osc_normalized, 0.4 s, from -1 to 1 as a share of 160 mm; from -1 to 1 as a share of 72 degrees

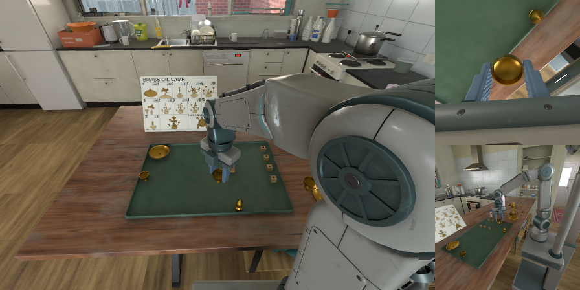R 404 142 1086, 2 2 -100, -67 -74 -3, 40. Base. Camera 8 150 1542, 76 0 -65, -1 -100 0

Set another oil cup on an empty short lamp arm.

[-0.060, -0.680, 0.144, -0.001, -0.002, -0.024, 0.45, 0.000, 0.000, 0.000]
